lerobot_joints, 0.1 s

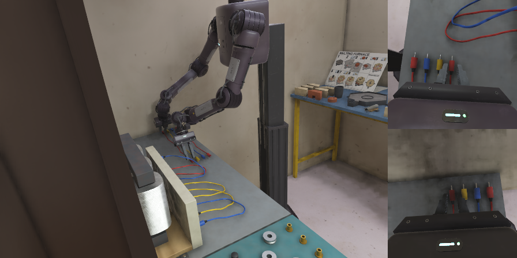R joints 27 30 -51 64 -35 -70 146, 500 -318 847, 14 -48 -86, -96 -29 0, 22. L joints 18 1 -62 58 57 -99 105, 374 106 848, -15 48 -87, 96 29 0, 22. Torso joints 941. Base. Camera 443 1280 1485, -8 -92 -38, -98 14 -12
{"right_j1.pos": 26.6, "right_j2.pos": 29.6, "right_j3.pos": -50.9, "right_j4.pos": 63.8, "right_j5.pos": -34.8, "right_j6.pos": -70.1, "right_j7.pos": 145.5, "right_grip.pos": 20, "left_j1.pos": 17.8, "left_j2.pos": 0.6, "left_j3.pos": -62.0, "left_j4.pos": 57.6, "left_j5.pos": 57.2, "left_j6.pos": -99.3, "left_j7.pos": 104.6, "left_grip.pos": 20, "t1.pos": 941.0, "forward.pos": 0.0, "left.pos": 0.0, "turn_left.pos": 0.0}

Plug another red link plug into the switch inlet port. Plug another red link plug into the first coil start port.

{"right_j1.pos": 27.4, "right_j2.pos": 28.8, "right_j3.pos": -52.2, "right_j4.pos": 61.0, "right_j5.pos": -33.3, "right_j6.pos": -68.4, "right_j7.pos": 144.5, "right_grip.pos": 20, "left_j1.pos": 16.9, "left_j2.pos": -0.5, "left_j3.pos": -60.1, "left_j4.pos": 55.7, "left_j5.pos": 56.3, "left_j6.pos": -96.5, "left_j7.pos": 104.4, "left_grip.pos": 20, "t1.pos": 941.1, "forward.pos": 0.0, "left.pos": 0.0, "turn_left.pos": 0.0}
